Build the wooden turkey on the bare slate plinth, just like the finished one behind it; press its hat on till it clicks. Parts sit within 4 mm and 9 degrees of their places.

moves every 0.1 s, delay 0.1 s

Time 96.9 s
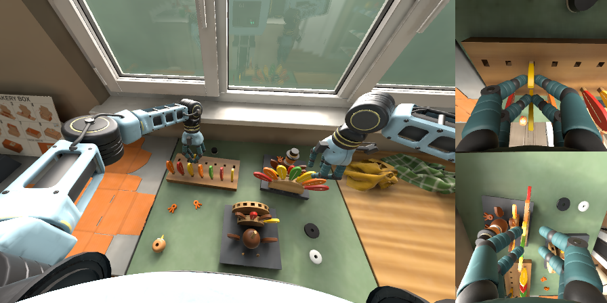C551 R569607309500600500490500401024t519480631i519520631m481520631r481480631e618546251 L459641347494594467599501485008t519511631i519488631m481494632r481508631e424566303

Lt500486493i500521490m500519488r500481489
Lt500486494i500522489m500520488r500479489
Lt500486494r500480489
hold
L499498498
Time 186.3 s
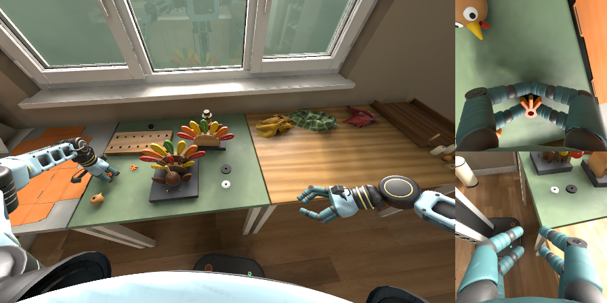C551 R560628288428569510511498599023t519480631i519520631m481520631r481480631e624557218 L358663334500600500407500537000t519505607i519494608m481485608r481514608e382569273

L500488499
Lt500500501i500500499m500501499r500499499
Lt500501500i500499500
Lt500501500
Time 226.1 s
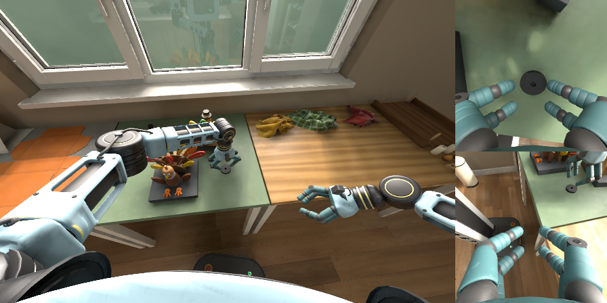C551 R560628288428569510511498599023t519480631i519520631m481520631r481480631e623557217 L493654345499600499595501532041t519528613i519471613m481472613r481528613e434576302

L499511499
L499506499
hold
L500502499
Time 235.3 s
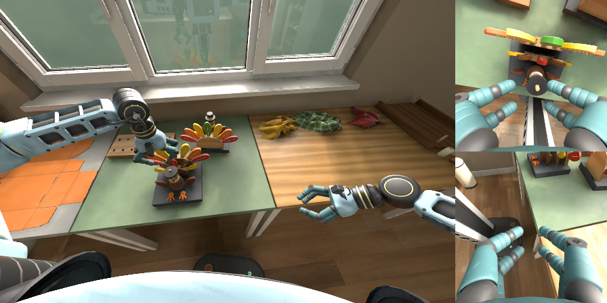C551 R560628289428568510511498599023t519480631i519520631m481520631r481480631e624558217 L438612325498600502596501528041t519528613i519472613m481471613r481528613e381556274

B533550500
B536554500
B538557500
B539559500
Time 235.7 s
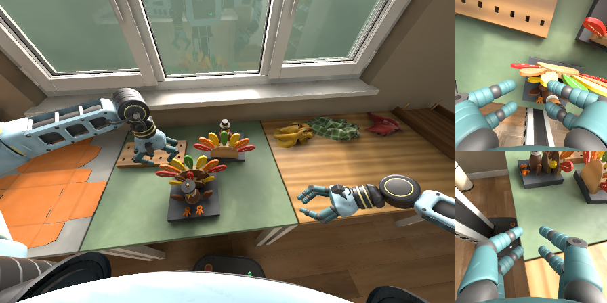C551 R560628289428569510511498599023t519480631i519520631m481520631r481480631e626558216 L438613325499600501596501528041t519528613i519472613m481471613r481528613e383556272

B539559500
B539557500
B536554500
B533549500
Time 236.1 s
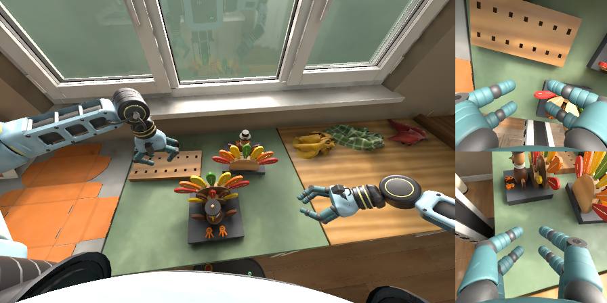C551 R561628288428569510511498599023t519480631i519520631m481520631r481480631e627557215 L439613325499600501596501528041t519528613i519472613m481471613r481528613e384556272

B528543500
B524535500
B518527500
B512517500
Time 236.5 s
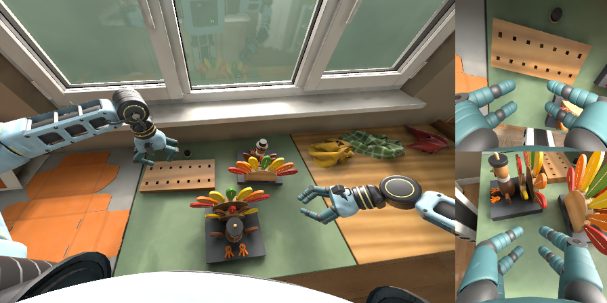C552 R561628288428569510511498599023t519480631i519520631m481520631r481480631e626557216 L439613324499600501596501528041t519528613i519472613m481471613r481528613e383556272

B505508500
hold
hold
hold
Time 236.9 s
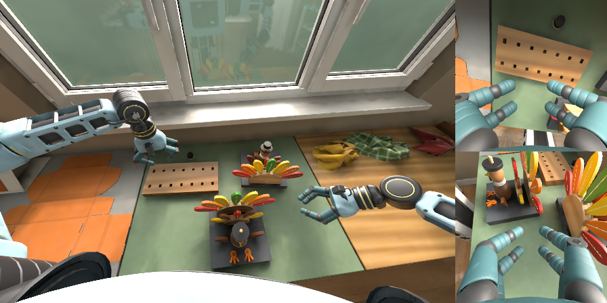C551 R561628288428569510511498599023t519480631i519520631m481520631r481480631e624557217 L439613324499600501596501528041t519528613i519472613m481471613r481528613e381556274

hold
hold
hold
hold
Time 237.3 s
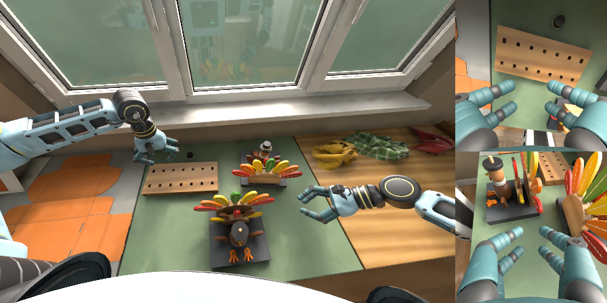C551 R560628288428569510511498599023t519480631i519520631m481520631r481480631e624557218 L439613325499600501596501528041t519528613i519472613m481471613r481528613e381556274

hold
L501502502500495500500t500497497i500503497m500503497r500497497
L501506506500488500500
L502513513500476500500
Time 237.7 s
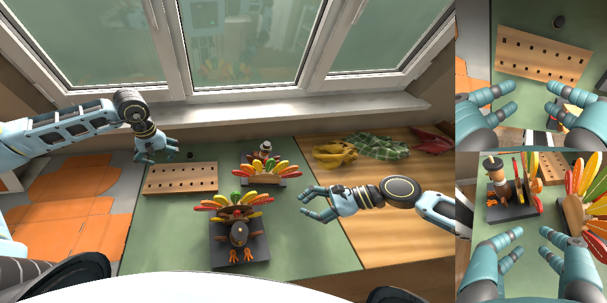C551 R560628288428569510511498599023t519480631i519520631m481520631r481480631e624557218 L439613325499600501595501530038t519527611i519473611m481473611r481527612e381556275

L504519519500464500500t500497499i500503498m500503498r500497498
L505525524500454500500t500499499i500502499m500502499r500499499
L506528528500447499500t500497498i500505498m500505498r500496498
L507530530501444499500t500499499i500502499m500502499r500498499
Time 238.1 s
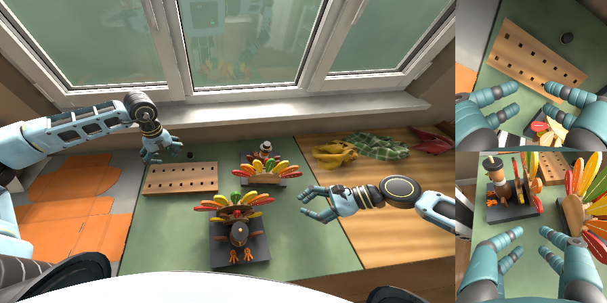C551 R560628288428569510511498599023t519480631i519520631m481520631r481480631e624557218 L440620332498600500573501568031t519524609i519477609m481476609r481524609e385559280

L507531531501442500500t500497499i500504498m500504498r500496498
L507531531501441500500t500500501i500499501m500499501r500500501e522512521
L507531531501441500500m500499501r500501501e523512520
L507531531501441500500e524513519
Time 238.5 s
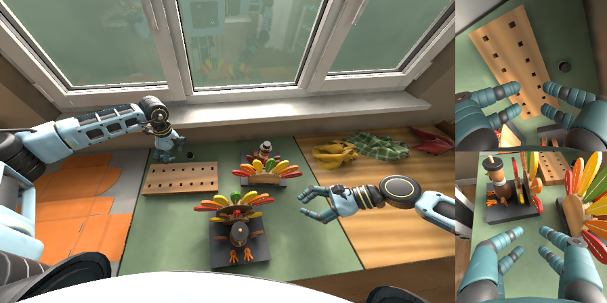C551 R560628288428569510511498599023t519480631i519520631m481520631r481480631e624557218 L442629341499600499527501596028t519522609i519478608m481478608r481522609e390562285

L507531531501441500500e526513519
L507531531501441500500
L507531531502441500500
L506531531502442500500
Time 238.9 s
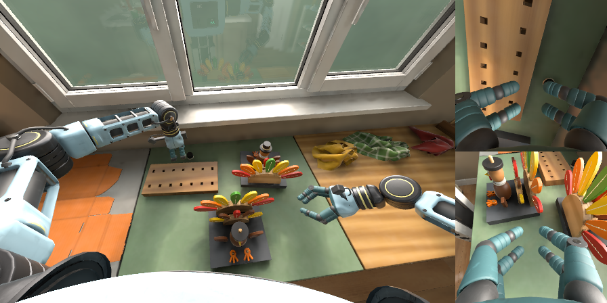C551 R560628288428569510511498599023t519480631i519520631m481520631r481480631e624557218 L444638350499600498466501594030t519523609i519477609m481477609r481523609e398566291

L506531530502443500500
L506529527501449500500
L505527523501456500500
L504522517501467500500
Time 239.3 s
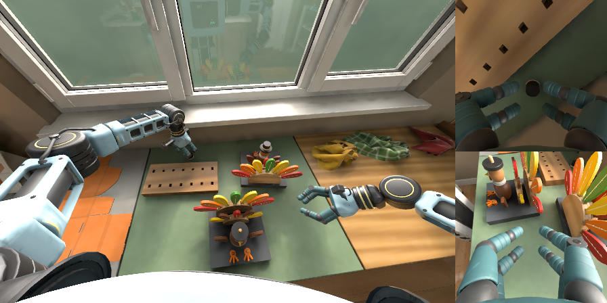C551 R560628288428569510511498599023t519480631i519520631m481520631r481480631e624557217 L447649360500600499416501554030t519523609i519477609m481477609r481523609e410572297

L502517511502477500500
L501512506502487500500
L500509502
hold
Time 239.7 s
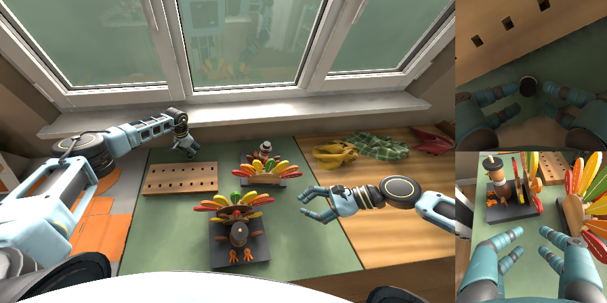C551 R560628288428569510511498599023t519480631i519520631m481520631r481480631e624557217 L447653363500600500407500537030t519523609i519477609m481477609r481523609e414575298

L500503500
L500502499500500500500
hold
L499500499
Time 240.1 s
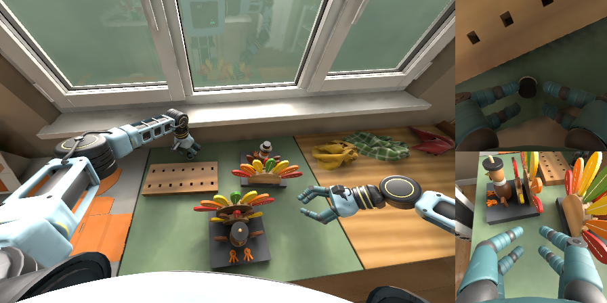C551 R560628288428569510511498599023t519480631i519520631m481520631r481480631e624557217 L447655364500600500407500536030t519523609i519477609m481477609r481523609e415575298

hold
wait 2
L502509498t500495500i500505500m500505500r500495500
L505517498
L505522498t500495500i500505500m500505500r500495500
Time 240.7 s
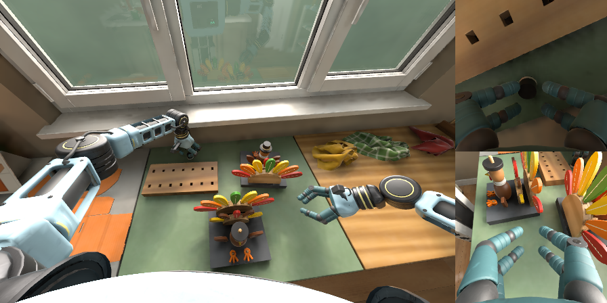C551 R560628288428569510511498599023t519480631i519520631m481520631r481480631e624557217 L448656364500600500407500536025t519520609i519479609m481479609r481521609e416576298

L503519499t500495500i500505500m500505500r500495500
L501512499t500495500i500505500m500505500r500495500
Lt500495500i500505500m500505500r500495500
Lt500495500i500505500m500505500r500495500
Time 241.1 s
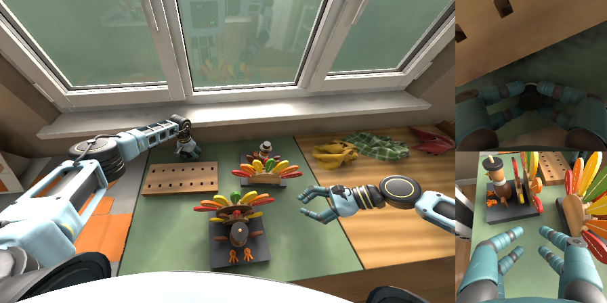C551 R560628288428569510511498599023t519480631i519520631m481520631r481480631e624557217 L449662363500600500407500536013t519514609i519485609m481485609r481515609e419578298

Lt500495500i500505500m500505500r500495500
Lt500500499i500501499m500501499r500499499
Lt500498498i500504497m500504497r500496497
Lt500495495i500508493m500508493r500492493
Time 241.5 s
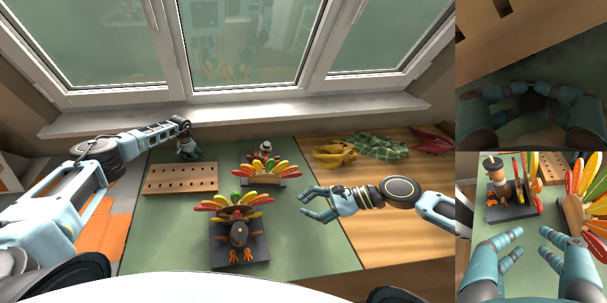C551 R560628288428569510511498599023t519480631i519520631m481520631r481480631e624557218 L449662363500600500407500536007t519511609i519488609m481488609r481512609e419579298

Lt500493495i500510492m500510492r500490492
hold
hold
Lt500496497i500506495
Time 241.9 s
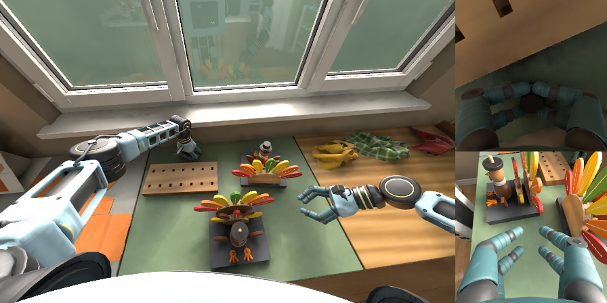C551 R560628288428569510511498599023t519480631i519520631m481520631r481480631e624557217 L449662363500600500407500536001t519508606i519492606m481488609r481511608e419579298

L500499499i500506496
L500493499
L500485498
L501474496500501500500
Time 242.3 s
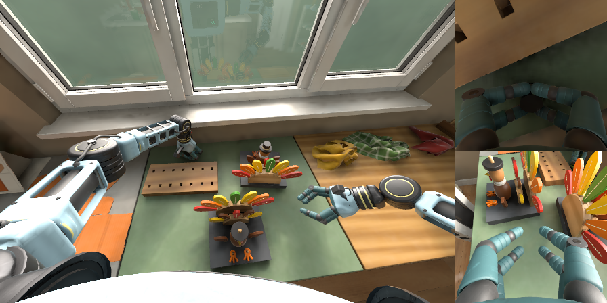C551 R560628288428569510511498599023t519480631i519520631m481520631r481480631e624557217 L449661363500600500407500536000t519507605i519492606m481488608r481511608e419579298

L504465490500503500500
L513460477500506500500
L522458462500509500500
L531457447499511499500
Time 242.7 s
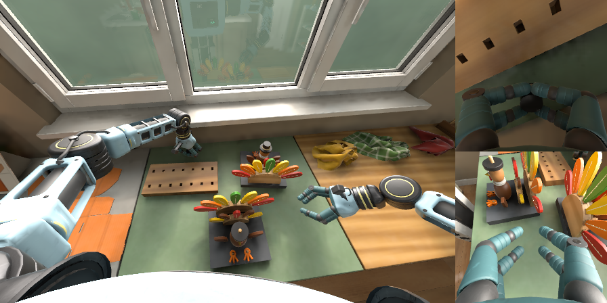C551 R560628288428568510511498599023t519480631i519520631m481520631r481480631e624557217 L451651360500600501408499539000t519507605i519492606m481489608r481511608e413574298

L536457438499513500500
L539457432499514500500
L540459430499514500500e485483495
L540459430499514500500
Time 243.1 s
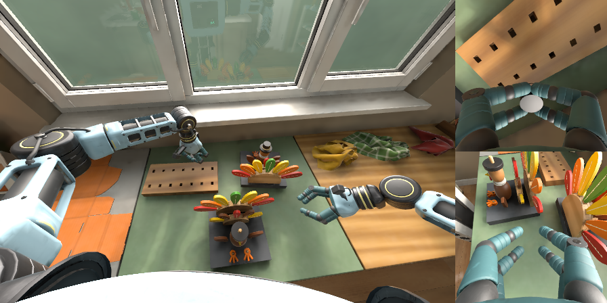C551 R560628288428568510511498599023t519480631i519520631m481520631r481480631e624557218 L464636339500600501415499553000t519507605i519492606m481489608r481511608e403568294

L540460430499514500500
L540460429498514500500
L541460429498515500500
L541460429498515500500
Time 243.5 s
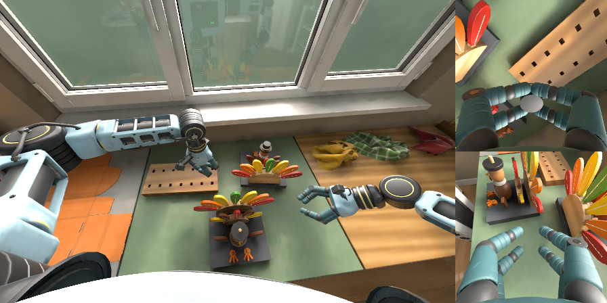C551 R560628288428568510511498599023t519480631i519520631m481520631r481480631e624557218 L475625321500600501422499563000t519507605i519492606m481489608r481511608e402564295

L541460430499515500500
L541461429499515500500
L541462429499515500500
L541464429499515500500e552484519
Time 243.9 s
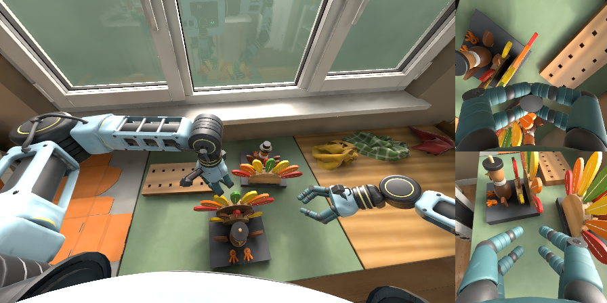C551 R560628288428569510511498599023t519480631i519520631m481520631r481480631e624557218 L487613300500600501433499574000t519507605i519492606m481489608r481511608e409561299

L541468430499515500500e560482517
L538476434499514500500e561487513
L533488441499513500500e556492509
L524506455499511499500
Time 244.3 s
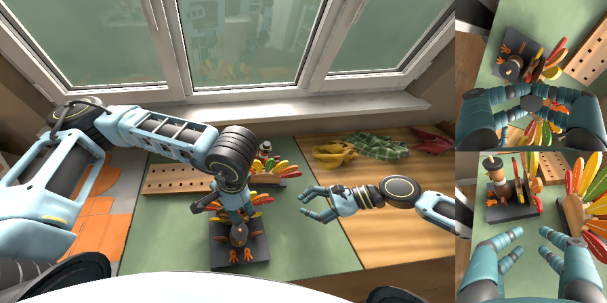C551 R560628288428569510511498599023t519480631i519520631m481520631r481480631e623557218 L500604279500600501445499584000t519507605i519492606m481489608r481511608e426556304

L516522470498509499500
L508537483499506499500
L503543492499504499500
L501539496
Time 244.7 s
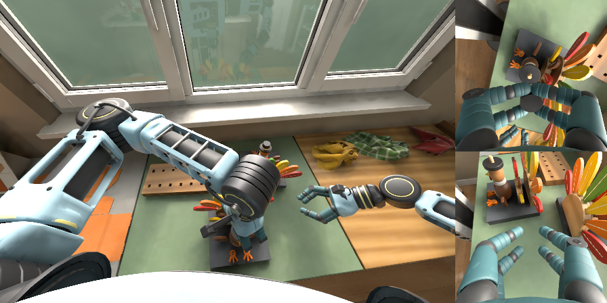C551 R560628288428569510511498599023t519480631i519520631m481520631r481480631e623557218 L505610270500600500453499588000t519507605i519492606m481489608r481511608e437557305

L500530498500502500500
L499519498
L499512499
hold
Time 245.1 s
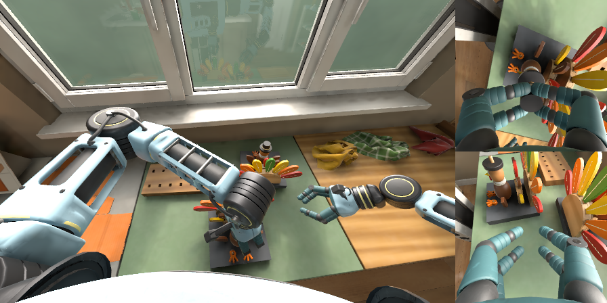C551 R560628288428569510511498599023t519480631i519520631m481520631r481480631e623557218 L505620269500600500455500589000t519507605i519492606m481489608r481511608e438563305

L499503499
L499502499
hold
hold
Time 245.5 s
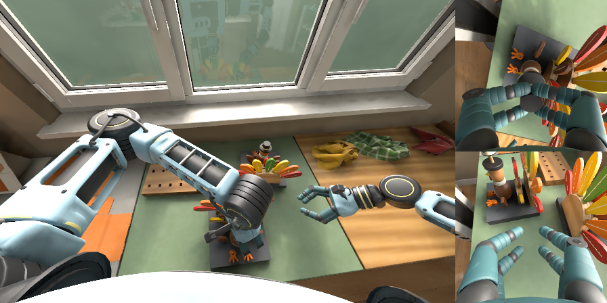C551 R560628288428569510511498599023t519480631i519520631m481520631r481480631e623557218 L505621269500600500455500589000t519507605i519492606m481489608r481511608e438563305

hold
L499501499501500498500
L498503498501500497500
L498505498501500497500
L498507499
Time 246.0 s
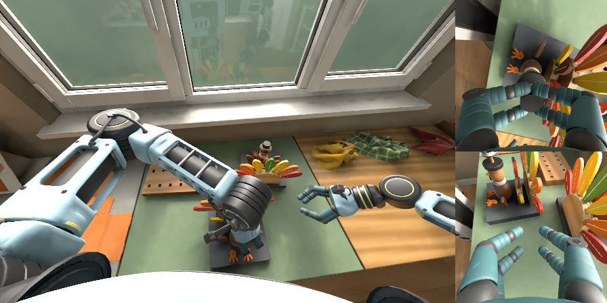C551 R560628288428568510511498599023t519480631i519520631m481520631r481480631e623557218 L505622269501600501455500589000t519507605i519492606m481489608r481511608e437563305

L499508499
L499509499
L499507499
hold
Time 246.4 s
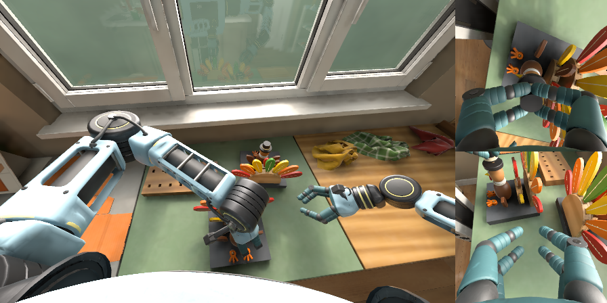C551 R560628288428569510511498599023t519480631i519520631m481520631r481480631e623557218 L505624269502600501455500589000t519507605i519492606m481489608r481511608e437564305

hold
hold
hold
L499502499t500495497i500510492m500514489r500486489
L499505499t500494496i500512490m500516486r500484486
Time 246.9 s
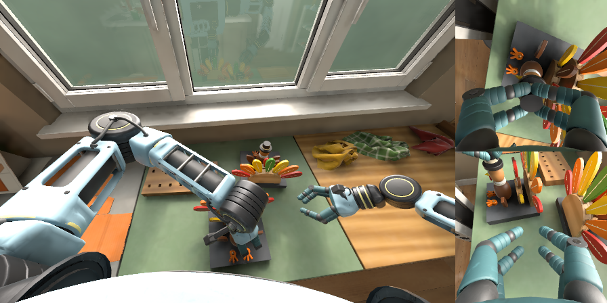C551 R560628288428569510511498599023t519480631i519520631m481520631r481480631e623557218 L505625269502600501455500589000t519507605i519492606m481489608r481511608e437565305

L499507499
L499509499i500512489r500483485
L499510500m500516486
L499512500500500500500
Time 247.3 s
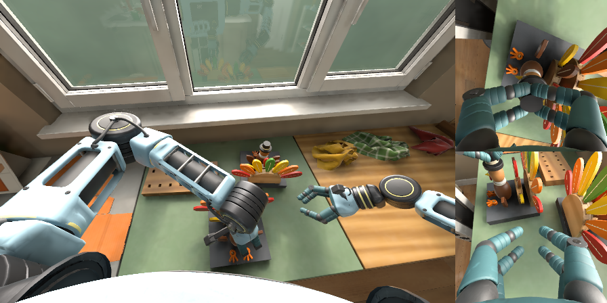C551 R560628288428569510511498599023t519480631i519520631m481520631r481480631e623557218 L505626269503600502455500589000t519506604i519493606m481489608r481511608e437565305

L499513500
hold
L499514500
L499513500
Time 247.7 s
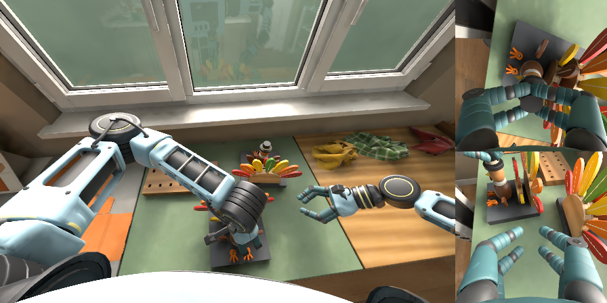C551 R560628289428569510511498599023t519480631i519520631m481520631r481480631e624558219 L506626270504600502455500590000t519506604i519493605m481489607r481512607e437566305

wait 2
L499509500t500498499i500508494m500512491r500486490
L499505500t500500501i500504498m500508495r500490494
L499502500t500502503i500502500m500506497r500493497
L499500500t499503503i500500501m500504498r500495498
L499498500t499504504i500499502m500502500r500496499
L499497500i500498502r500497499
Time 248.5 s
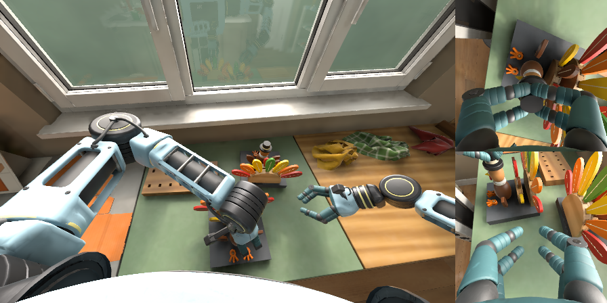C551 R560628289428569510511498599023t519480631i519520631m481520631r481480631e624557218 L506626270503600502455500589000t519506604i519493605m481489607r481512607e437565305

L499496500t500505504i500497502m500501500r500498500
L499496500r500498499
Li500498501m500500499r500499499
hold
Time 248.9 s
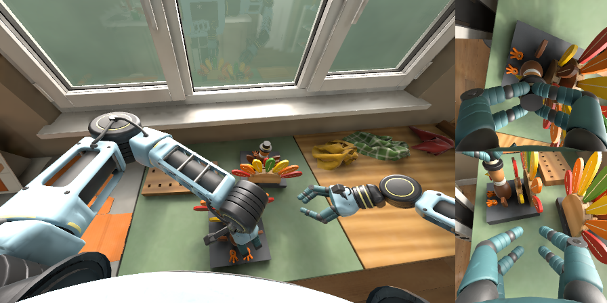C551 R560628288428569510511498599023t519480631i519520631m481520631r481480631e623557218 L505625269503600501455500589003t519509607i519490607m481488609r481512609e437565305

Lm500500499
Lt500501501i500499501
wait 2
L499499499t500502500i500498500m500499500r500501500
Lt500508502i500493502m500494502r500507502
L499498499t500514503i500487503m500488503r500513503
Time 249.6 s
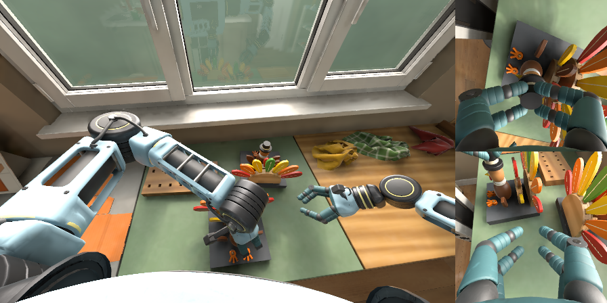C551 R560628288428568510511498599023t519480631i519520631m481520631r481480631e623557218 L505625269503600501455500589009t519512609i519487609m481487609r481513609e437565305

L499498499t500514503i500486503m500487503r500513503
L498494500
L495489502
L484482510
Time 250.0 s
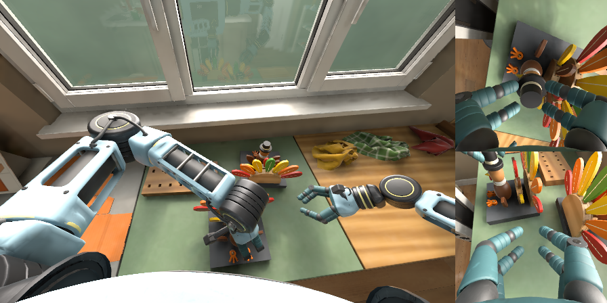C551 R560628288428568510511498599023t519480631i519520631m481520631r481480631e623557218 L505624269503600502455500589037t519527612i519474612m481474612r481526612e436564305

L471479520
L456480533m500499500r500501500
L444484541
L437488547
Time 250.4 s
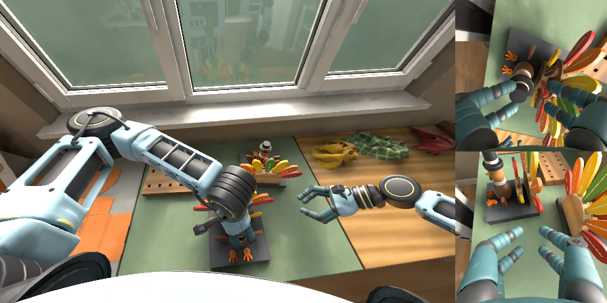C551 R560628288428568510511498599023t519480631i519520631m481520631r481480631e623557218 L499618275503600501455500589039t519527612i519473612m481473612r481527612e426561304

L433490549
L434491548
L436492546
L444493541
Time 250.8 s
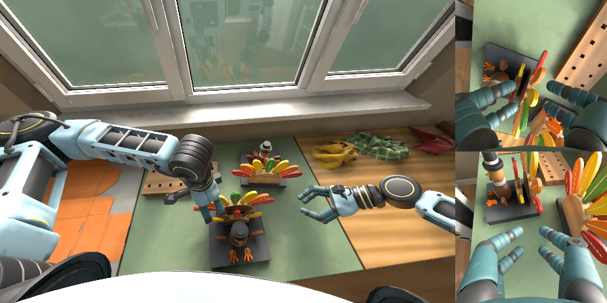C551 R560628288428568510511498599023t519480631i519520631m481520631r481480631e624557218 L480615289504600501455501590039t519528612i519473612m481473612r481527612e402558295

L452494535
L464496525
L475497517e484493484
L486498509e493494492
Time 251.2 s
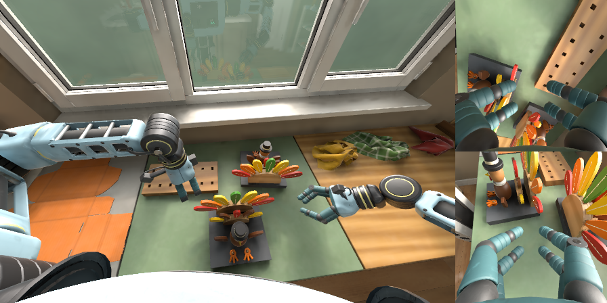C551 R560628288428568510511498599023t519480631i519520631m481520631r481480631e624557218 L465613301504600501455501589039t519528612i519473612m481473612r481527612e388557284

Le498497497
hold
hold
L499500500
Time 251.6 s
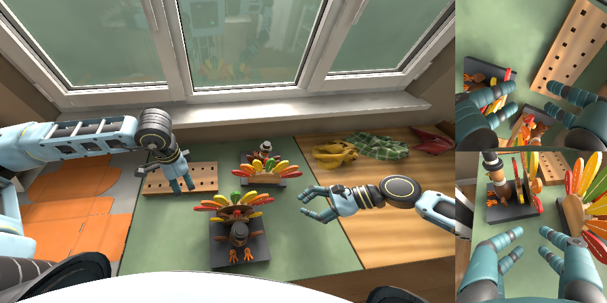C551 R560628288428569510511498599023t519480631i519520631m481520631r481480631e624557218 L461612304503600501455500590039t519528612i519473612m481473612r481527612e386556282

hold
hold
hold
hold
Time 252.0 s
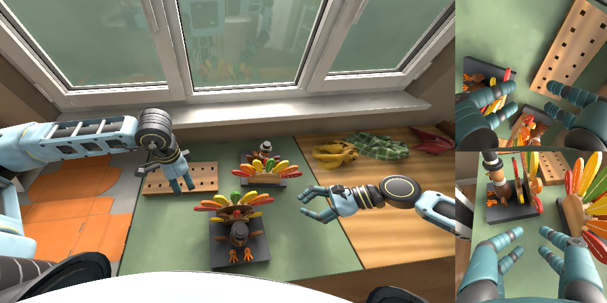C551 R560628288428569510511498599023t519480631i519520631m481520631r481480631e624557218 L461613304503600501455500589039t519528612i519473612m481473612r481527612e386556282

hold
hold
hold
hold
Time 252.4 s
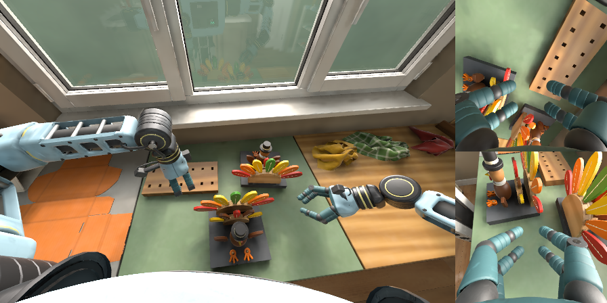C551 R560628288428569510511498599023t519480631i519520631m481520631r481480631e624557218 L461613304503600501455500589039t519528612i519473612m481473612r481527612e386556282

done
